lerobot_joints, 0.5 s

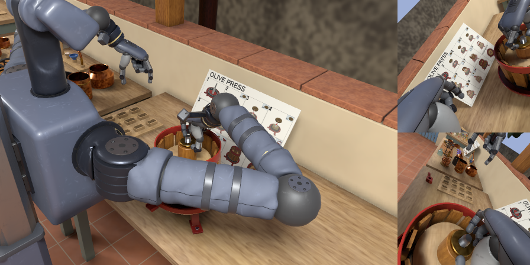R joints 86 59 -82 129 98 -53 -1, 384 -88 220, -8 12 -99, 33 94 9, 28, tips 16 18 107, 16 77 108, 6 45 63, -10 42 56, -22 42 51. L joints 95 67 -65 134 91 -79 35, 401 181 324, 0 0 -100, -82 57 0, 46, tips 15 -4 125, 15 -88 126, 6 -43 74, -10 -40 66, -21 -39 59. Torso joints 625. Base. Camera -214 -695 833, 60 57 -56, 71 -70 4
{"right_j1.pos": 86.2, "right_j2.pos": 59.3, "right_j3.pos": -82.2, "right_j4.pos": 129.5, "right_j5.pos": 98.4, "right_j6.pos": -52.6, "right_j7.pos": -0.6, "right_grip.pos": 29, "right_thumb_x.pos": 15.7, "right_thumb_y.pos": 18.1, "right_thumb_z.pos": 107.1, "right_index_x.pos": 16.1, "right_index_y.pos": 77.0, "right_index_z.pos": 108.0, "right_middle_x.pos": 6.3, "right_middle_y.pos": 44.8, "right_middle_z.pos": 63.2, "right_ring_x.pos": -9.9, "right_ring_y.pos": 42.4, "right_ring_z.pos": 56.3, "right_little_x.pos": -22.1, "right_little_y.pos": 42.1, "right_little_z.pos": 50.9, "left_j1.pos": 95.3, "left_j2.pos": 66.9, "left_j3.pos": -64.9, "left_j4.pos": 134.0, "left_j5.pos": 91.4, "left_j6.pos": -79.2, "left_j7.pos": 35.2, "left_grip.pos": 48, "left_thumb_x.pos": 15.3, "left_thumb_y.pos": -4.5, "left_thumb_z.pos": 125.1, "left_index_x.pos": 15.2, "left_index_y.pos": -87.9, "left_index_z.pos": 126.0, "left_middle_x.pos": 6.1, "left_middle_y.pos": -43.5, "left_middle_z.pos": 73.5, "left_ring_x.pos": -9.8, "left_ring_y.pos": -40.1, "left_ring_z.pos": 65.6, "left_little_x.pos": -21.1, "left_little_y.pos": -39.5, "left_little_z.pos": 59.0, "t1.pos": 625.4, "forward.pos": 0.0, "left.pos": 0.0, "turn_left.pos": 0.0}

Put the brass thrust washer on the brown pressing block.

{"right_j1.pos": 86.6, "right_j2.pos": 59.3, "right_j3.pos": -81.8, "right_j4.pos": 129.3, "right_j5.pos": 99.2, "right_j6.pos": -53.1, "right_j7.pos": -0.7, "right_grip.pos": 41, "right_thumb_x.pos": 14.0, "right_thumb_y.pos": 7.7, "right_thumb_z.pos": 113.6, "right_index_x.pos": 15.0, "right_index_y.pos": 82.1, "right_index_z.pos": 112.6, "right_middle_x.pos": 6.3, "right_middle_y.pos": 43.0, "right_middle_z.pos": 72.7, "right_ring_x.pos": -9.9, "right_ring_y.pos": 41.2, "right_ring_z.pos": 62.0, "right_little_x.pos": -21.5, "right_little_y.pos": 40.3, "right_little_z.pos": 55.6, "left_j1.pos": 95.3, "left_j2.pos": 66.6, "left_j3.pos": -65.0, "left_j4.pos": 133.9, "left_j5.pos": 91.4, "left_j6.pos": -79.3, "left_j7.pos": 35.3, "left_grip.pos": 51, "left_thumb_x.pos": 15.2, "left_thumb_y.pos": -3.3, "left_thumb_z.pos": 124.7, "left_index_x.pos": 15.2, "left_index_y.pos": -90.1, "left_index_z.pos": 125.6, "left_middle_x.pos": 6.1, "left_middle_y.pos": -43.7, "left_middle_z.pos": 74.4, "left_ring_x.pos": -9.9, "left_ring_y.pos": -40.4, "left_ring_z.pos": 65.7, "left_little_x.pos": -21.5, "left_little_y.pos": -39.5, "left_little_z.pos": 59.1, "t1.pos": 625.3, "forward.pos": 0.0, "left.pos": 0.0, "turn_left.pos": 0.0}
